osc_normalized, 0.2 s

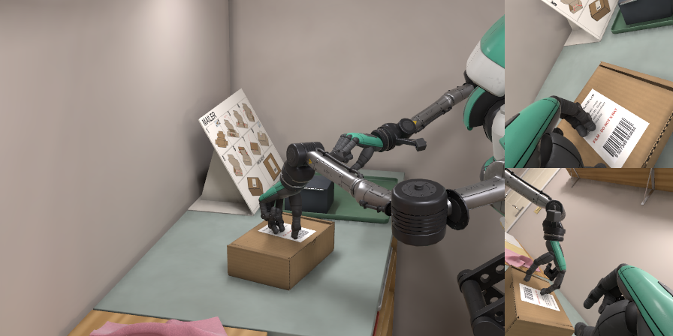R 459 -158 173, 55 45 -71, 55 45 71, 10, tips 15 29 124, 15 64 125, 7 44 74, -10 40 66, -21 39 59. L 579 40 92, -7 7 -100, -67 73 10, 43, tips 15 -18 124, 24 -76 125, 6 -76 125, -10 -40 66, -22 -39 59. Base. Camera 455 1573 736, 12 -94 -31, -99 -13 -1

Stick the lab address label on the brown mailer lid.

[0.000, 0.000, 0.000, 0.000, 0.000, 0.000, 0.80, 0.000, 0.000, 0.000, 0.000, 0.000, 0.000, 0.000, 0.000, 0.000, 0.000, 0.000, 0.000, 0.000, 0.000, 0.000, -0.112, 0.044, 0.000, 0.000, 0.000, 0.000, 0.09, 0.000, 0.000, 0.000, 0.000, 0.000, 0.000, 0.000, 0.000, 0.000, 0.000, 0.000, 0.000, 0.000, 0.000, 0.000, 0.000, 0.000, 0.000]
